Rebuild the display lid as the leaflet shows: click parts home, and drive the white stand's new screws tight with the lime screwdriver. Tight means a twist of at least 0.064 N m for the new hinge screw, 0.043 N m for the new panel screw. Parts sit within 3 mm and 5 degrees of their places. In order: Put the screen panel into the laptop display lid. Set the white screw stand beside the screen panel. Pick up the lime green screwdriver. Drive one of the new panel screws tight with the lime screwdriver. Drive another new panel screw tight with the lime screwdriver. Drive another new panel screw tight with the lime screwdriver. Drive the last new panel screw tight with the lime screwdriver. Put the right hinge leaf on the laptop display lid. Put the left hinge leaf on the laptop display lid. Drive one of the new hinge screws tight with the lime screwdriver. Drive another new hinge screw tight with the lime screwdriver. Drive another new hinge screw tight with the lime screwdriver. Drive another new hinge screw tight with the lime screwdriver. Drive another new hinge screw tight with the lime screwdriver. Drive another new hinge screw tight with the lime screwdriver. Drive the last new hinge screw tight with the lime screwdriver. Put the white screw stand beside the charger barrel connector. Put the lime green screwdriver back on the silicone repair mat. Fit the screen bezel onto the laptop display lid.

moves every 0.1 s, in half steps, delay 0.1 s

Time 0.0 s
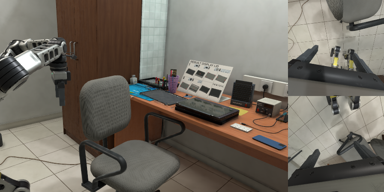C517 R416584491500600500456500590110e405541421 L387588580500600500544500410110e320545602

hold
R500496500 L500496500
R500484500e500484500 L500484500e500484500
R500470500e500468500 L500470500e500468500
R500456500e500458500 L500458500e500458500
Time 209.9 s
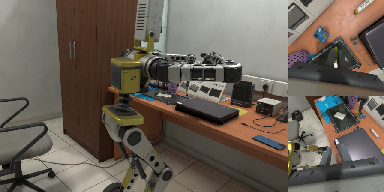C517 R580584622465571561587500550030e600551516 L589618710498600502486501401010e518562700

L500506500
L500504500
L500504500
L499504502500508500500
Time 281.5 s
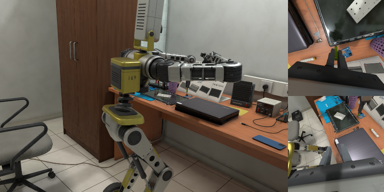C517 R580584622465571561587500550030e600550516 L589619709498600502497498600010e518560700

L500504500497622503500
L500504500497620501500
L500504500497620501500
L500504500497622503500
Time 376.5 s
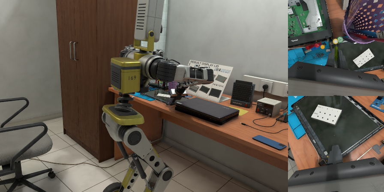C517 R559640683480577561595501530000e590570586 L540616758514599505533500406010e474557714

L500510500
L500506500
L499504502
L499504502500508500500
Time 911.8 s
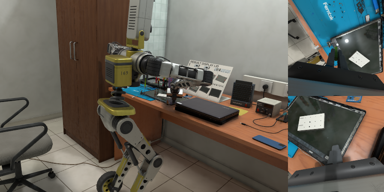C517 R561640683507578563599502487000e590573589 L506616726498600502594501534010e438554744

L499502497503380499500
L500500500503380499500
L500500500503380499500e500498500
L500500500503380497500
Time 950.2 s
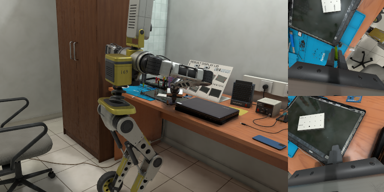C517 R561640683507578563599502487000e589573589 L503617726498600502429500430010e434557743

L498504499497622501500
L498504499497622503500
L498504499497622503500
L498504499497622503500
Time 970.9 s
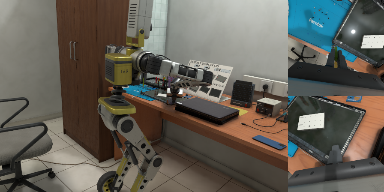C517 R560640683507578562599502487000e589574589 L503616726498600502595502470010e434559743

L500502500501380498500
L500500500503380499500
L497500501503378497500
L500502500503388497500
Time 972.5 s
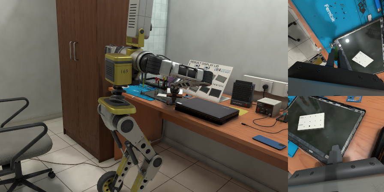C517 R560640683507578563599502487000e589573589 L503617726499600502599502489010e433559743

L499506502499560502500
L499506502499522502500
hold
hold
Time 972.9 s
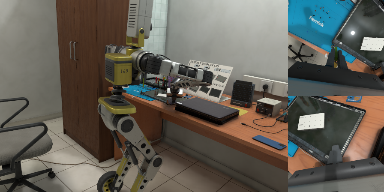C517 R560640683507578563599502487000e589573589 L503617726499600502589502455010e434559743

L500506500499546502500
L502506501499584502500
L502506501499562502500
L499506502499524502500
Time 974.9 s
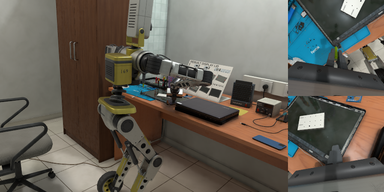C517 R560640683507578563599502487000e589573589 L503617726499600502489502401010e434559743

L500492500500480500500
L502492501500484500500
hold
hold
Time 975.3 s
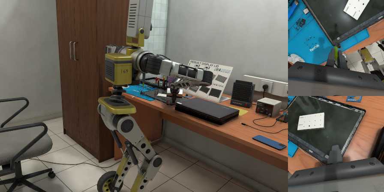C517 R560640683507578562599502487000e589573589 L503616726498600502499502400010e434559743

L499500502
hold
L500498500
L500494500
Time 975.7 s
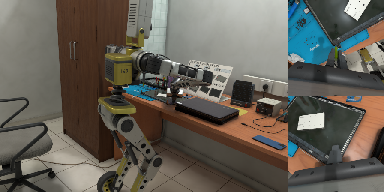C517 R560640683507578562599502487000e589573589 L503616726498600502499502400010e434559743

L503488499500496500500
L510482497500482500500
L522478493500466500500e526498511
L534478489500442500500
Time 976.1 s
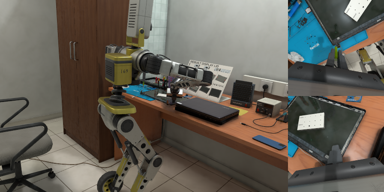C517 R560640683507578562599502487000e589573589 L504613726498600502509502400010e437559744

L547482483503418499500
L553492477503402499500
L559500477503392497500e572512513
L562502476501388496500e576508508
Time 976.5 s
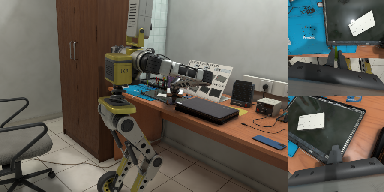C517 R560640683507578562599502487000e589573589 L514610721498600502566503425010e451561747

L562502476501388496500e575508504
L560500475501388498500
L559500477503388497500
L559502477503386497500
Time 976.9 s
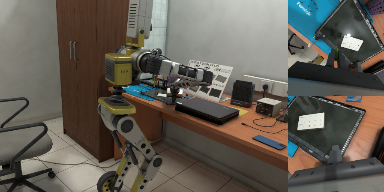C517 R560640683507578562599502487000e589574589 L528610716498600502600502498010e467563747

L559502477501388496500
L552502479501402498500
L545502482503418499500
L533500486503440499500
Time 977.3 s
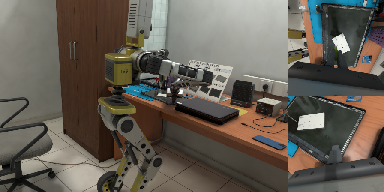C517 R560640683507578562599502487000e589574589 L539610711498600501573501568010e480566745

L520500492501464498500
L510500497501484498500
hold
hold
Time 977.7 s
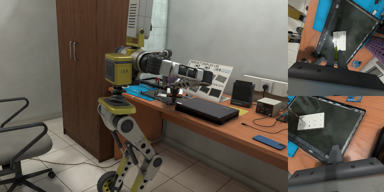C517 R560640683507578562599502487000e589574589 L543610710498600502555499584010e483566744

L499500502500500500500
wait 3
L499510502
L499520502
L499528502
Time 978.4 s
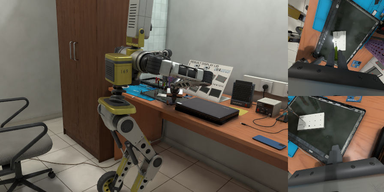C517 R560640683507578562599502487000e589574589 L543611710498600502555499584010e482567744

L499528502
L499518502e495498502
Le497496501
L500490500
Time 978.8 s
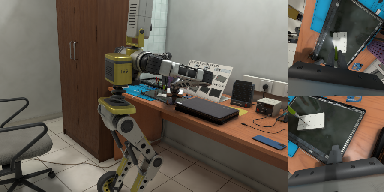C517 R560640683507578562599502487000e589574589 L543616710498600502555499584010e481567744

L500480500
L500478500
L500482500
L500490500
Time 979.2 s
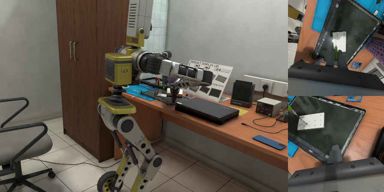C517 R560640683507578562599502487000e589573589 L543612710498600502555499584010e482566744

L502496501
hold
hold
hold
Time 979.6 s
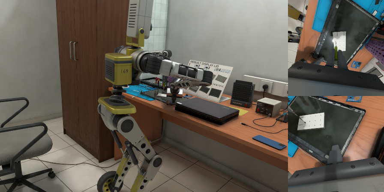C517 R560640683507578562599502487000e589573589 L543611710498600502555499584010e482566744

hold
L495496502500490500500
L490492505500474500500
L479492511500448500500
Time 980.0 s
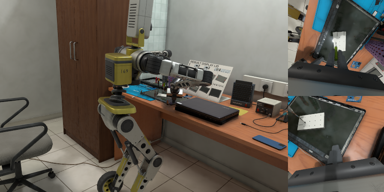C517 R560640683507578562599502487000e589573589 L542611710498600502550499586010e481565745

L469494516501422498500
L459498519501404498500
L454500522503394499500
L453502523503388499500
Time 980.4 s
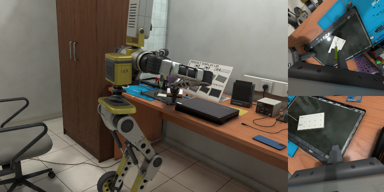C517 R560640683507578562599502487000e589573589 L535610714499600502492498600010e471565747

L455502524503388499500
L454502522503388499500e447486504
L454502522503388499500
L453502523501388498500
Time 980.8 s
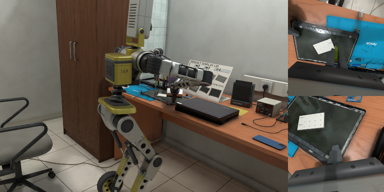C517 R560640683507578562599502487000e589574589 L525610719498600502420497561010e459563748

L453502523501388498500
L454500522503388499500
L454500522503388499500
L453502523503388499500
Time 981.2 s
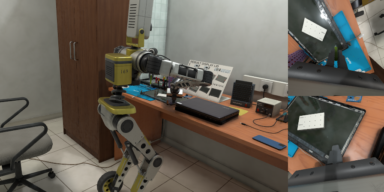C517 R560640683507578562599502487000e589574589 L515610723498600502402499481010e446562746

L456504522500392500500
L463508519500408500500
L471512515502428501500
L482512508503456499500
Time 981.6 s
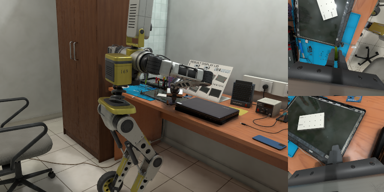C517 R560640683507578562599502487000e589574589 L506611728498600502440500420010e436560744

L492510504500480500500
L497506501500494500500
hold
L502500501500500500500
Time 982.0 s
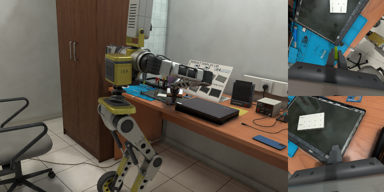C517 R560640683507578562599502487000e589574589 L504613728498600502452501412010e435559743

hold
hold
hold
L500502500
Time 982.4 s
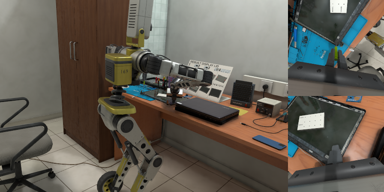C517 R560640683507578562599502487000e589574589 L504613729498600502452500412010e435559743

L500506500
L501512503500502500500
L502514501
L503512499
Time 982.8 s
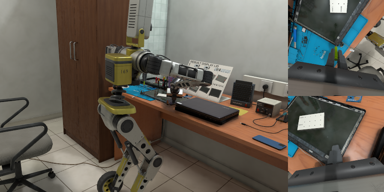C517 R560640683507578562599502487000e589574589 L504615729498600502452501412010e435560743

L500506500
L499502504
L499500502
L500500500
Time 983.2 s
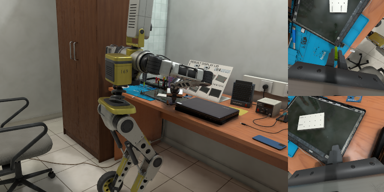C517 R560640683507578562599502487000e589574589 L504616729498600502452501413010e435560743

hold
L500502500
hold
hold
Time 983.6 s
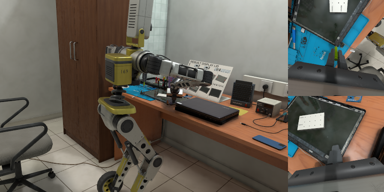C517 R560640683507578562599502487000e589574589 L504616729498600502452501413010e435560743

hold
L502502501
L502504501
L500504500
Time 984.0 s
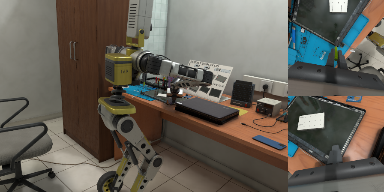C517 R560640683507578562599502487000e589574589 L504616729498600502452501412010e435560743

L500504500
hold
hold
hold
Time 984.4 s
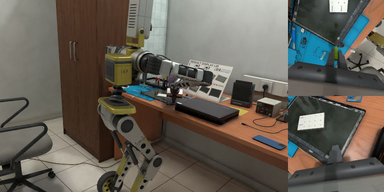C517 R560640683507578563599502487000e589574589 L504616729498600502452501412010e435560743

L500504500497546501500
L500504500497592501500
L500504500497610501500
L498506499497612501500
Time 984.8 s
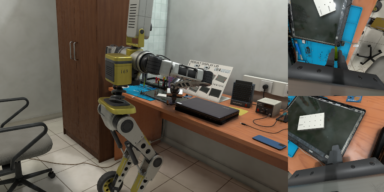C517 R560640683507578563599502487000e589574589 L504617729498600502414499449010e435560743

L498504499497614501500
L498502499497612501500
L500502500499612504500
L499502502499612504500
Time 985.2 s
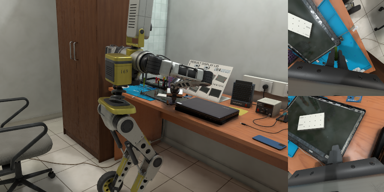C517 R560640683507578563599502487000e589574589 L504617728498600502405497531010e435560743

L499502502497612501500
L499502502497612501500e496492501
L499502502497612501500
L499502502497612501500
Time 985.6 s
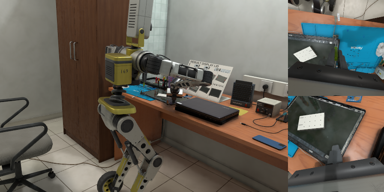C517 R560640683507578563599502487000e589573589 L504617729498600502459498591010e434559743

L499502502497612501500
L499502502497612503500
L501502503497612503500
L499502502499612502500
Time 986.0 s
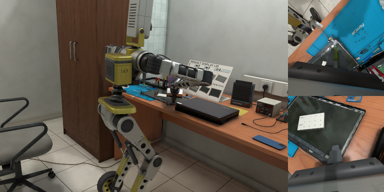C517 R560640683507578563599502487000e589573589 L504617729498600501540500592010e434560743

L499502502497612501500
L501502503497612501500
L502502501497612501500
L502502501499612502500
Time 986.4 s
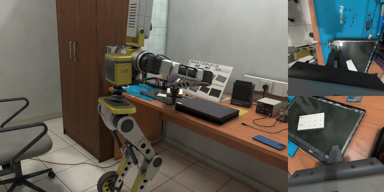C517 R560640683507578563599502487000e589573589 L504617729498600501595501532010e434560743

L502502501497612501500
L502502501497612501500
L502502501497612501500
L502502501497612501500
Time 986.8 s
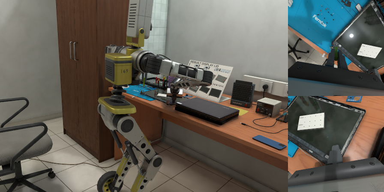C517 R560640683507578563599502487000e589573589 L504617729498600502587502451010e434560743

L502502501497612501500
L502502501497612501500e503494503
L503502499497612501500
L503502499497604501500
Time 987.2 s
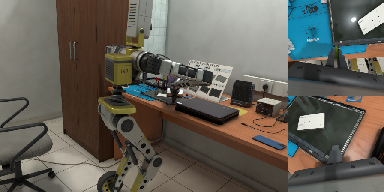C517 R560640683507578563599502487000e589573589 L504617729498600501522502403010e435559743

L501502498500566500500
L500502500500524500500
hold
hold
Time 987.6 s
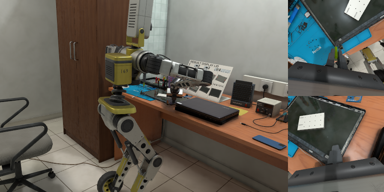C517 R560640683507578563599502487000e589573589 L504617729498600502493502400010e435559743

L502498501
L502494501
L502492501
L500492500500492500500
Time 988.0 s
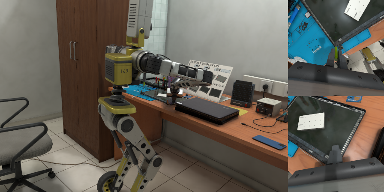C517 R560640683507578563599502487000e589573589 L504616729498600502493502400010e435559743

L500492500501450498500
L499494502503406499500
L499494502503384499500
L499494502503380499500
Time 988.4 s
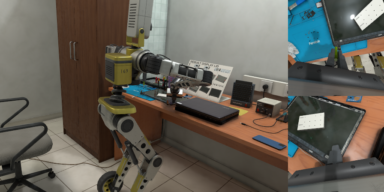C517 R560640683507578563599502487000e589573589 L504614729498600502549503413010e435559743

L500494500503380499500
L500494500503380497500
L500498500501380496500
L500500500501380498500
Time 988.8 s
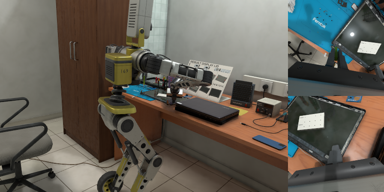C517 R560640683507578563599502487000e589573589 L504613729498600502599502484010e434559743

L500500500503380499500
L500500500503380499500
L498500499503380497500
L498500499503378497500
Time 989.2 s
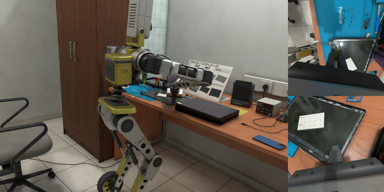C517 R560640683507578563599502487000e589573589 L504613729498600502574500567010e434559743

L500500500503378499500
L502502501503380499500e503496503
L503502499503380499500
L501500498503380497500
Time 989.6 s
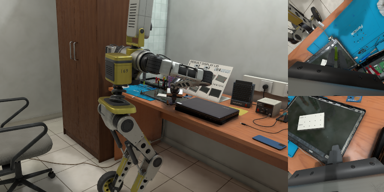C517 R560640683507578563599502487000e589573589 L504613729498600502493498600010e435559743

L500500500503380499500
L502500501503380499500
L502500501503378499500
L500500500503378497500
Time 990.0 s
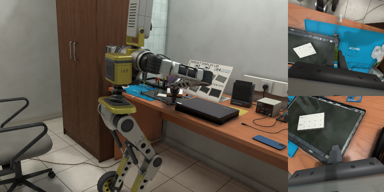C517 R560640683507578563599502487000e589573589 L504613728498600502418497557010e435559743

L500500500503380497500
L502500501503380499500
L502500501503380499500
L502502501503380499500
